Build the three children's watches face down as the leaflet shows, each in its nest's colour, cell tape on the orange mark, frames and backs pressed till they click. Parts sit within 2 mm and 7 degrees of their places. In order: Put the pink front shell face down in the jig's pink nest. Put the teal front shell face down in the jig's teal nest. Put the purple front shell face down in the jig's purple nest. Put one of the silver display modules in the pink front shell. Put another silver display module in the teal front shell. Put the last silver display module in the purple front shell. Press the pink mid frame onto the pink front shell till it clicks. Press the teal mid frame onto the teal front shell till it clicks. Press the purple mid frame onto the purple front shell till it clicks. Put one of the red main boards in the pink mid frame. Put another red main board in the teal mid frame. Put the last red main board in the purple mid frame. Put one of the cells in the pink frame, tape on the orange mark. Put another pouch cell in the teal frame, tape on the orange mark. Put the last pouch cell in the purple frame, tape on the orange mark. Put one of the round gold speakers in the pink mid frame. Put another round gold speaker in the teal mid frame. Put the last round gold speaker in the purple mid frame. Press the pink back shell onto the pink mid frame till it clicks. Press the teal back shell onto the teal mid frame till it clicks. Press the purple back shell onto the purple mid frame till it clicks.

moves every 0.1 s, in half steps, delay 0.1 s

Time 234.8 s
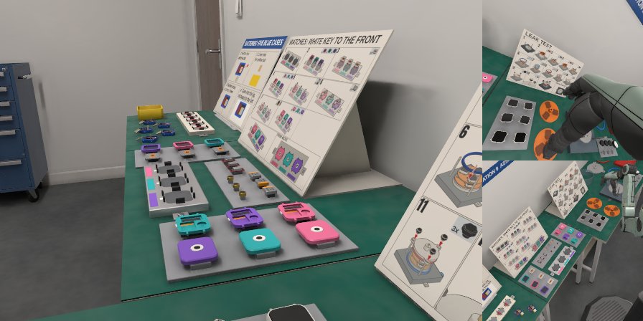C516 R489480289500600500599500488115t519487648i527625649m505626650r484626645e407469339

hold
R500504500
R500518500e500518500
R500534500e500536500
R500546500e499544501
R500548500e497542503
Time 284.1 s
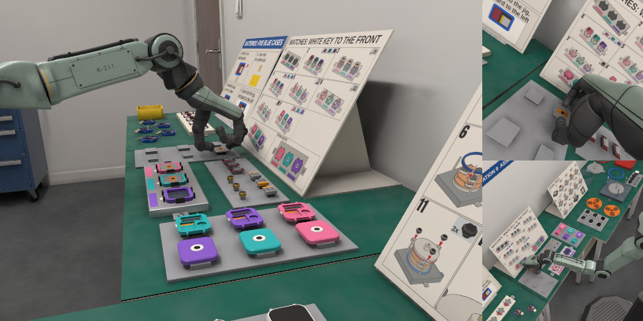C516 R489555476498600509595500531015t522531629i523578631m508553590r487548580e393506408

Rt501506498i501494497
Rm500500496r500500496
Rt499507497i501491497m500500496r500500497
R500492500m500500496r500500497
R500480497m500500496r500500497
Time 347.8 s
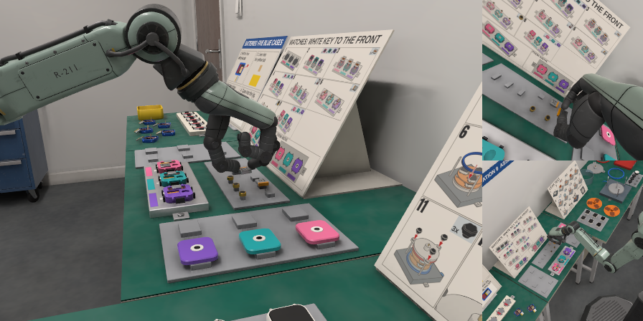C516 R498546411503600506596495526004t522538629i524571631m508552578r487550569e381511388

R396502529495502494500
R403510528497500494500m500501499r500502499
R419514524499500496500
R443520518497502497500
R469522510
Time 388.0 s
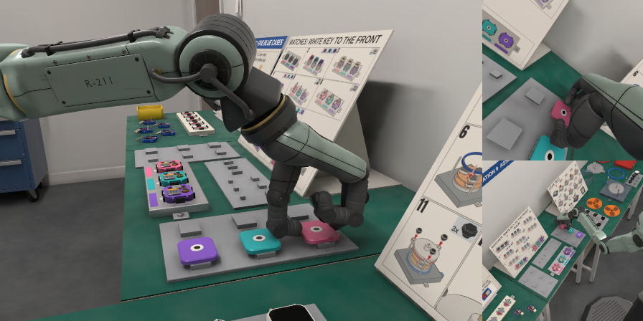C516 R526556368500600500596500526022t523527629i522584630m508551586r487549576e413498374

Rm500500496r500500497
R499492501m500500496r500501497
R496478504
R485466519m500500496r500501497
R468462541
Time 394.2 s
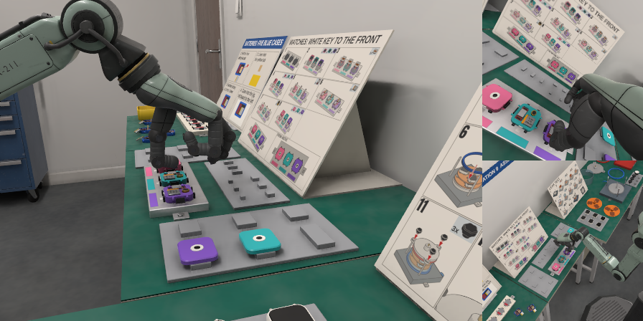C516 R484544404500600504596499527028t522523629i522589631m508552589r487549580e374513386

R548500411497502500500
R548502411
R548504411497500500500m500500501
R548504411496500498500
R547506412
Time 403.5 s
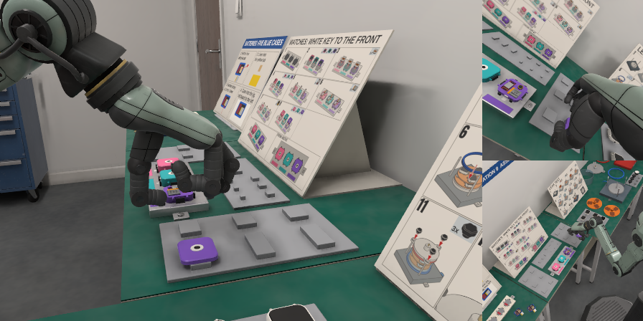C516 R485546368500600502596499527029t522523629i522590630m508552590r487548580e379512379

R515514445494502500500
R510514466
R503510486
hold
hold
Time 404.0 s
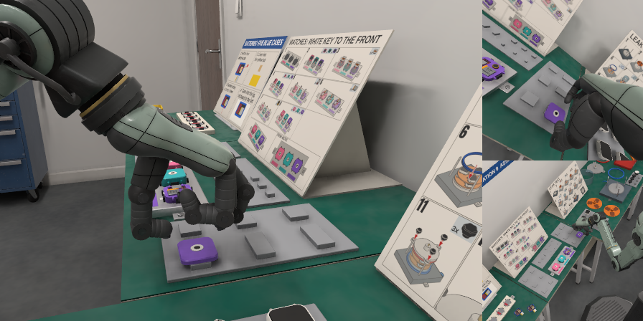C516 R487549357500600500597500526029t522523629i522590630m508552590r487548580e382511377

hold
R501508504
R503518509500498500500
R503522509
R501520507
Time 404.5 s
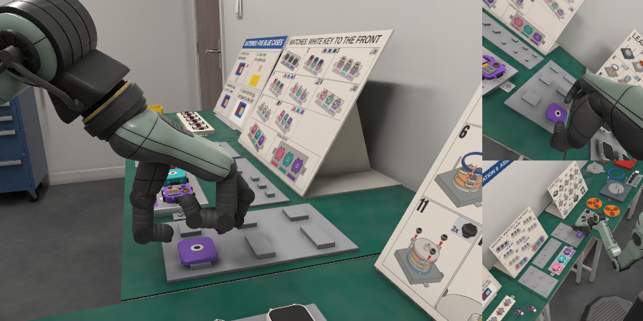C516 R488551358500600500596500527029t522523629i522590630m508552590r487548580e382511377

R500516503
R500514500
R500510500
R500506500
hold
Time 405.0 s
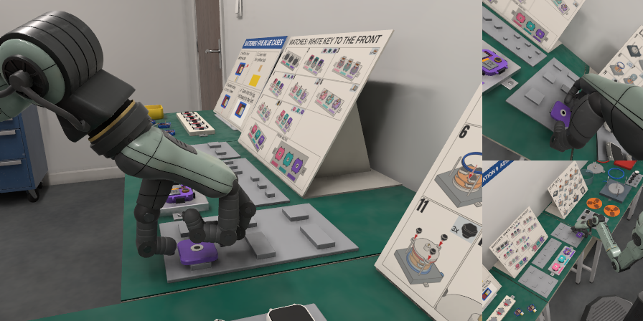C516 R488555358500600500596500527029t522523629i522590630m508552590r487548580e381511377

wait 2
Rt501503500i500497500
Rt500504500i500495500
hold
Rt500504500i500495500
Rt500504500i500495500
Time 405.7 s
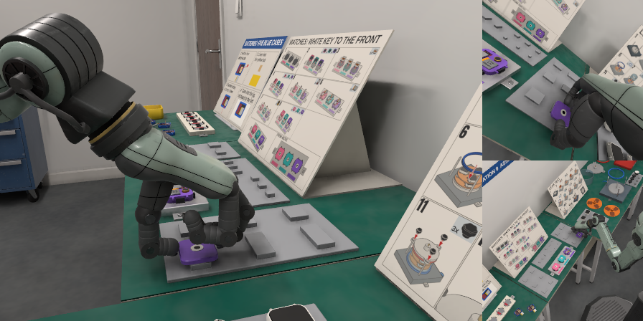C516 R488555358500600500596500527022t522527629i522585630m508552590r487548580e381511377

Rt501500500i500500501
Rt501504498i501495498m500500498r500500499
R500502500t501510496i502490495m500500496r500500496
Rt501514495i503486494
Ri502486494m500500496r500500496
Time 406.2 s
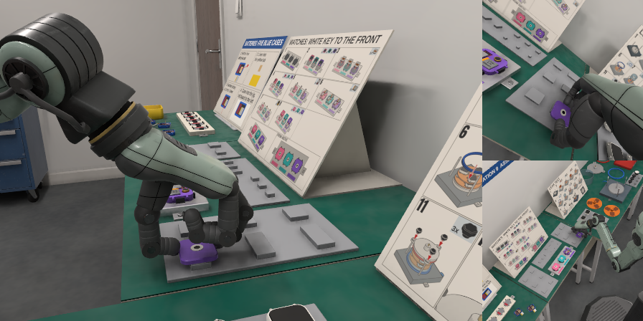C516 R488555358500600500596500527022t523527629i523584630m508552586r487548576e381511377

Rt501515495i502484494m500500496r500500497
Rm500500496r500500497
R499492501m500500496r500500497
R498478504m500500496r500501497
R494466522
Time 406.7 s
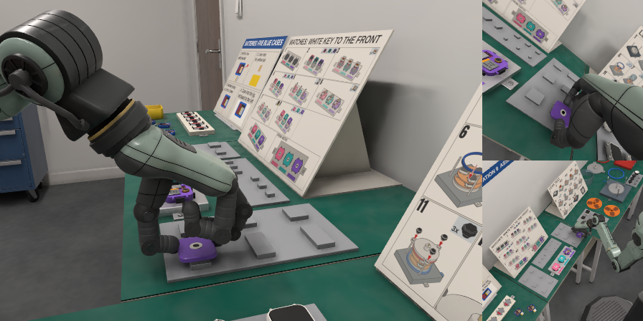C516 R488553359500600500596500527022t523527629i522584631m508552580r487549572e381511377

R486460552m500500497r500501497
R478468579
R473478594m500501498r500501498
R471488601
R471496604m500502499r500502499
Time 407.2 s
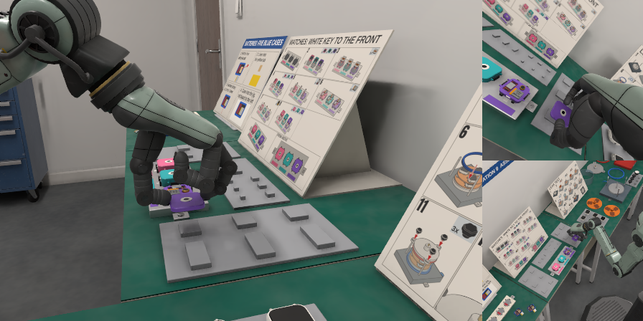C516 R482546380500600499596500527022t523527629i522584631m508553577r487550568e373513383

R471504601
R473510591
R479514571
R489520543
R494520520
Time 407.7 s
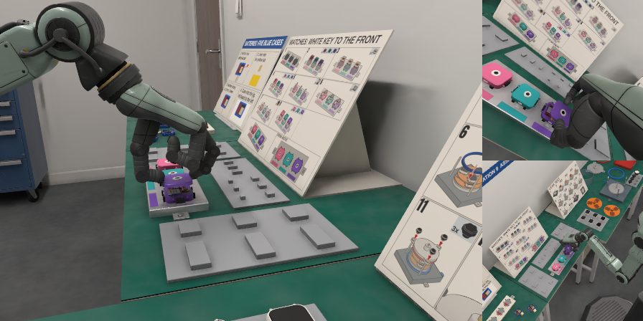C516 R476549402500600499596500527023t523527629i522584631m508554576r487552568e365513386

R498512507
hold
hold
hold
R500504497508496500500
R502508496516494499500
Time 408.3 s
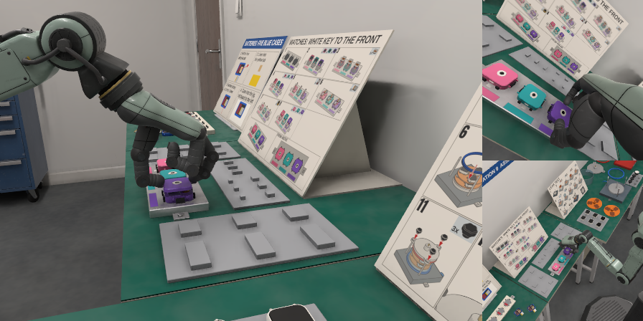C516 R475550403500600501596500527023t523527629i522584631m508554576r487552568e364513386

R500508497
R499508499503500500500t500516495
R499510501
R497514500
R499518499
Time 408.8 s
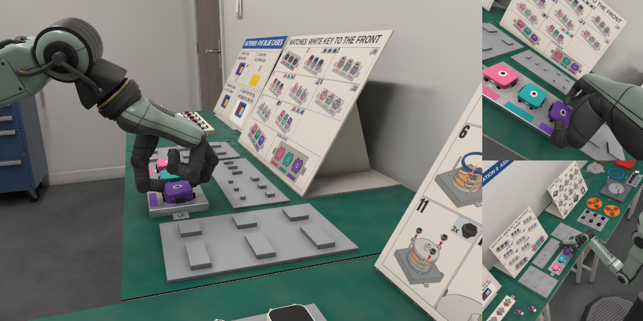C516 R476552403500600507596498529023t522527629i522584631m508554576r487552568e364513386

R497524497
R496530498
R496532498
hold
hold
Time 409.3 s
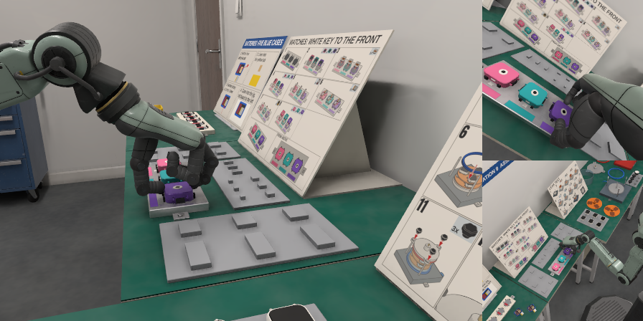C516 R475553403501600507596497529023t523527628i522585630m508554576r487552568e363513386

R499514499
R500500500
R500498500
hold
hold
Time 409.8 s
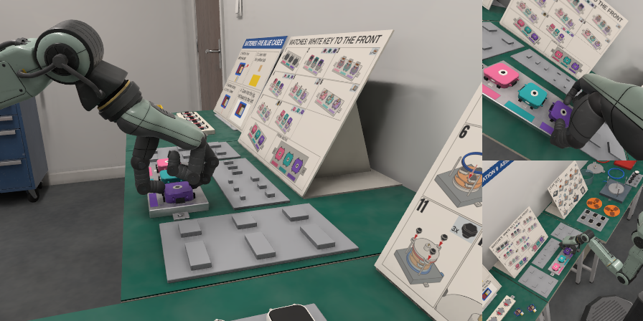C516 R475552403500600507596498529023t522527629i522584631m508554576r487552568e364514386

hold
Rt500508497i501492497
R500500500t500500499i500499500
R500498500t500499500i500501500
R500494500
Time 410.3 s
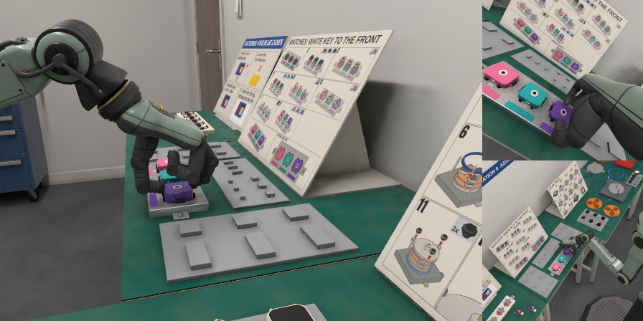C516 R475552403500600507596498529023t523527629i522584631m508554576r487552568e364514386

R500482500t500498500i500502500
R500468497t500497500i500504500m500499503r500499503
R496450487497500500500t499496500i499504500m500498508r500498507
R492436474496502501500t499498500m500498509r500497508
R487442457494502500500m500499508r500498507
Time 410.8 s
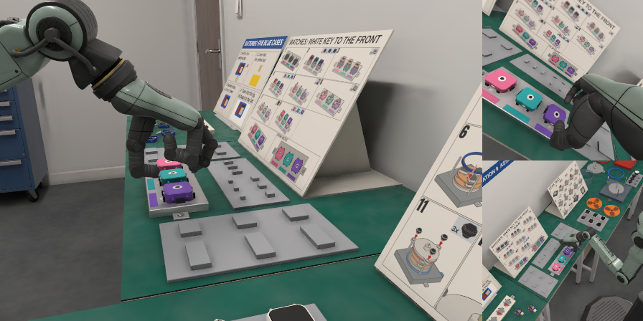C516 R474541400500600505596498528029t522523629i522589631m508552583r487549574e365513386

R485456446493502501500i500501499m500500506r500499505
R486474450493502501500
R491490464493502501500r500500502
R496498481
hold
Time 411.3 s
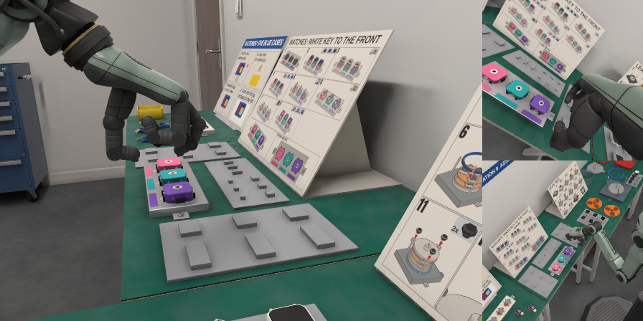C516 R471535389500600500596500527029t521523629i522590630m508552589r487548579e366513385

R500500500
hold
hold
hold
hold
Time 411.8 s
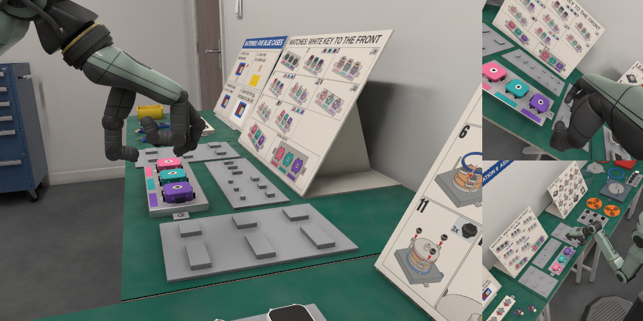C516 R471535389500600500596500527029t521523629i522590630m508552589r487548579e366513385

hold
hold
hold
hold
hold
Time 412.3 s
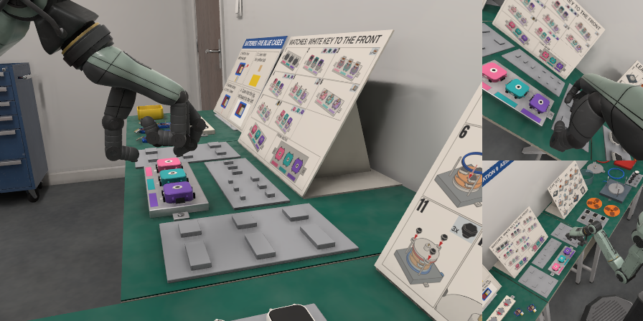C516 R471535389500600500596500527029t521523629i522590630m508552589r487548579e366513385

done
